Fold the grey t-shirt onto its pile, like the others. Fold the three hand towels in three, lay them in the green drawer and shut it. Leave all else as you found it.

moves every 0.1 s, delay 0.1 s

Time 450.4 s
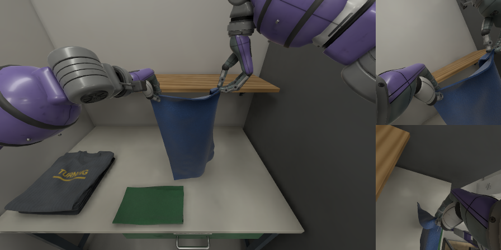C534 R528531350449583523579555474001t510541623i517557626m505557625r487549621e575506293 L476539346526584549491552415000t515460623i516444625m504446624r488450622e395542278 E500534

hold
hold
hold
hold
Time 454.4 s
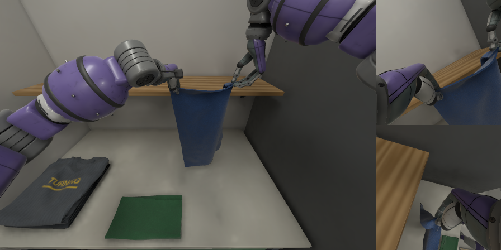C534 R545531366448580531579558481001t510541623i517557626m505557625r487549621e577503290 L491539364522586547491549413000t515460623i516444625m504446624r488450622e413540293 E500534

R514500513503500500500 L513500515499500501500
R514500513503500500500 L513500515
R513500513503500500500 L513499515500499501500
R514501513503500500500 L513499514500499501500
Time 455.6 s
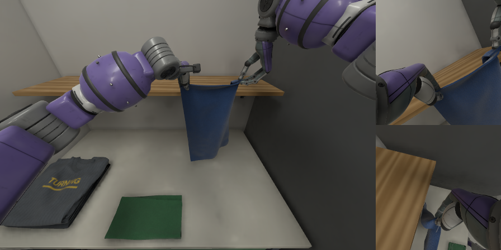C534 R554532375448578535579560486001t510541623i517557626m505557625r487549621e574505292 L500539373520587546491548413000t515460623i516444625m504446624r488450622e425538298 E500534

hold
hold
hold
hold
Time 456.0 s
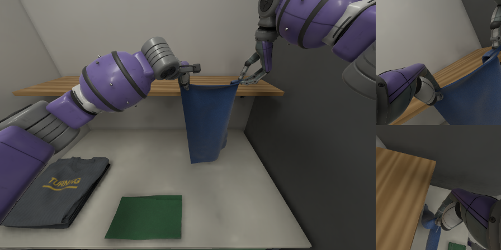C534 R554532375448578535579560486001t510541623i517557626m505557625r487549621e574505292 L500539373520587546491548413000t515460623i516444625m504446624r488450622e425538298 E500534

hold
hold
hold
hold
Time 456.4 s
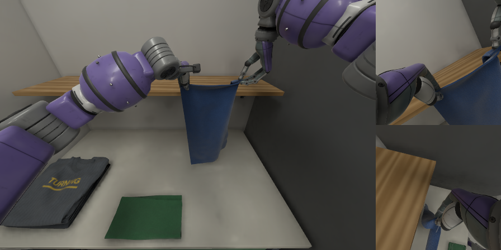C534 R554532375448578535579560486001t510541623i517557626m505557625r487549621e574505292 L500539373520587546491548413000t515460623i516444625m504446624r488450622e425538298 E500534

hold
hold
hold
hold
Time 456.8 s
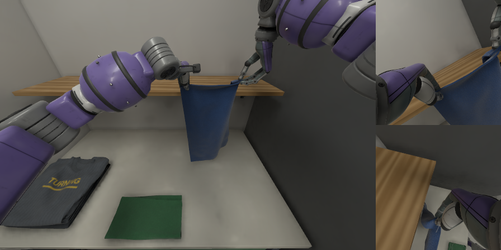C534 R554532375448578535579560486001t510541623i517557626m505557625r487549621e574505292 L500539373520587546491548413000t515460623i516444625m504446624r488450622e425538298 E500534

hold
hold
hold
hold
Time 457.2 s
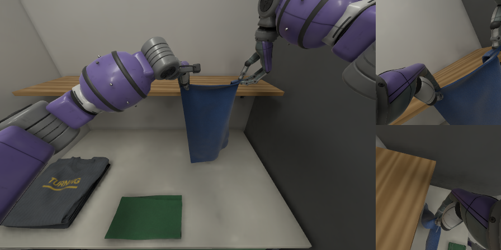C534 R554532375448578535579560486001t510541623i517557626m505557625r487549621e574505292 L500539373520587546491548413000t515460623i516444625m504446624r488450622e425538298 E500534

hold
hold
R500503500 L500503500
R500507499 L500506499499500500500
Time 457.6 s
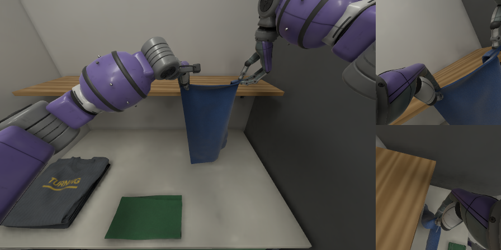C534 R554532375448578535579560486001t510541623i517557626m505557625r487549621e574505292 L500539373520587546491548413000t515460623i516444625m504446624r488450622e425538298 E500534

R501509498 L500508499
R501509498 L500507498499500500500
R501510497 L500508497499500500500
R500511496 L500509496e497501500
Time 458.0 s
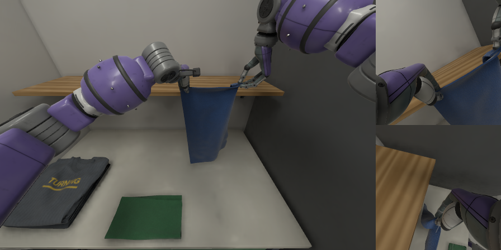C534 R554535374448578535579560486001t510541623i517557626m505557625r487549621e577506292 L500542373520587545491547412000t515460623i516444625m504446624r488450622e425540298 E500534

R500511494500498498500e512502496 L500511495498500500500
R500512491499497497500e511500495 L500511492497500500500
R500511487499497496500 L500511487497500500500
R500512484499498496500 L500513484497500501500
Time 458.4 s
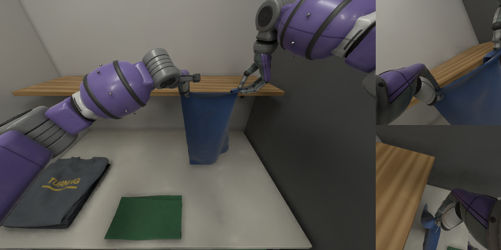C534 R554540371449579534581557487001t510541623i517557626m505557625r487549621e582507290 L500546370520588542491544411000t515460623i516444625m504446624r488450622e423541297 E500534

R500514482498497495500 L500515483497500501500
R500514482498497495500 L500514482497500501500
R499514483498496494500 L500515482497500500500
R499514483498496493500 L500516483497500500500
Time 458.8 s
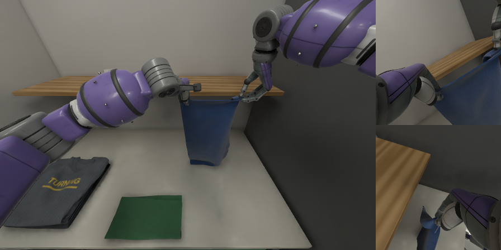C534 R555546364454583530585551490001t510541623i517557626m505557625r487549621e588509287 L500552363519590539491541409000t515460623i516444625m504446624r488450622e421544296 E500534

R499515482498496493500 L500515483497500500500
R500516482498495493500 L500516482497500501500
R500517481498495493500 L500517481497500501500
R500517481498495492500 L500517481497500500500
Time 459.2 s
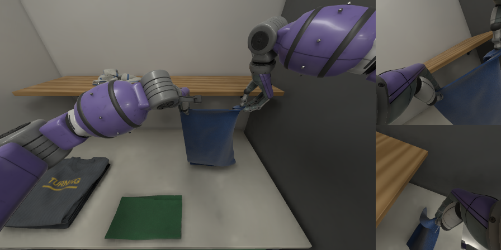C534 R554552356461588525591542494001t510541623i517557626m505557625r487549621e592510285 L500559355519592535490537408000t515460623i516444625m504446624r488450622e419547295 E500534

R499516481498496492500 L499517481497500500500
R499517482498496493500 L499517481497500501500e495505497
R499517482498495493500e505500496 L500518481497500501500e496505497
R500518481498495493500 L500518482497500500500
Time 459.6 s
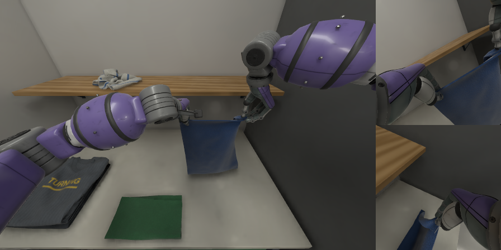C534 R554560348469593521595532499001t511541623i517557626m505557625r487549621e595512283 L500566347518593532490534406000t515460623i516444625m504446624r488450622e417551293 E500534

R500516482498496493500 L500517483497500500500
R499517483498496493500 L500518483496500501500
R499517483498496493500i503479491 L500517483497500501500
R499518483499496493500 L500518483497500500500
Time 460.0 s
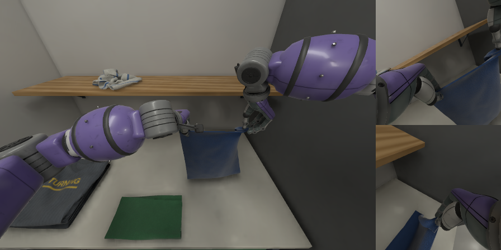C534 R554567341477596517597522505001t511541623i517557626m505557625r487549621e596512282 L500573340518594528490530405000t515460623i516444625m504446624r488450622e416554292 E500534

R499518483498496493500 L500518483497500500500
R500517484498496494500 L499518484497500500500
R500518483498496494500 L499518484497500501500
R500518483499496493500 L499518484497500501500e498506497
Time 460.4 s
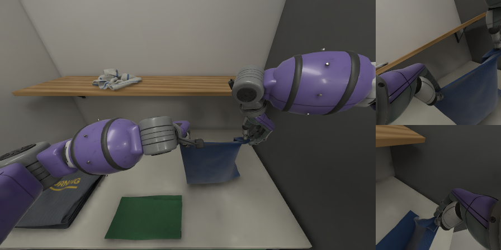C534 R554574334485598514599514510000t513542623i520557626m505557625r487549621e597514283 L500581333518595524490526404000t515460623i516444625m504446624r488450622e415558290 E500534

R499518484498496493500 L500518484497500500500
R499517486498496494500e496502504 L499517485497500500500
R500511490499498496500 L499511490
R501504496500499498500
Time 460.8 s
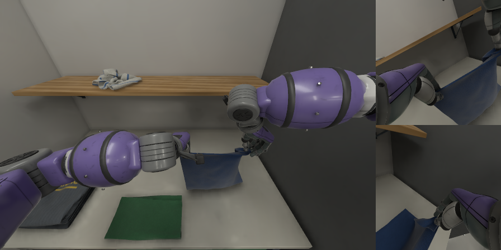C534 R554581327493599512599505515000t513542623i521557626m505556626r487549621e596516284 L500588326518596520490522403000t515460623i516444625m504446624r488450622e414562288 E500534

L500501500
hold
hold
hold
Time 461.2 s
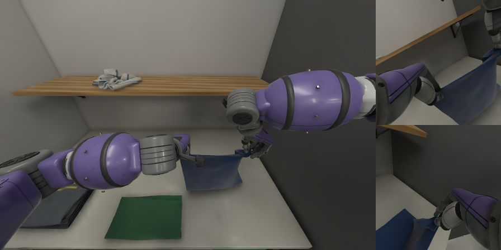C534 R554582327494599512599505516000t513542623i521557626m505556626r487549621e596516284 L500588326518596520490522403000t515460623i516444625m504446624r488450622e414562288 E500534

hold
hold
hold
hold
